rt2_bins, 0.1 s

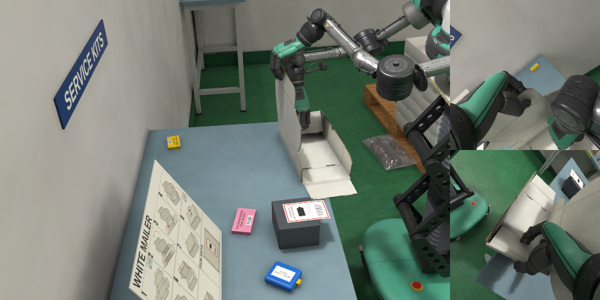R 506 -74 906, 4 -23 -97, -12 97 -23, 47, tips 15 10 124, 24 69 126, 6 73 125, -10 40 66, -22 39 60. L 580 -42 1113, 14 -1 -99, -99 2 -14, 0, tips 16 -40 123, 21 -52 125, 3 -49 125, -12 -47 121, -27 -50 108. Base. Camera 710 1475 1830, 4 -83 -55, -100 0 -7

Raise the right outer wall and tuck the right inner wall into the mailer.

0 128 128 128 124 128 128 162 128 130 128 127 127 127 128 127 128 128 128 127 128 128 127 128 128 128 128 128 128 255 128 128 128 128 128 128 128 128 128 128 128 128 128 128 128 128 128 128
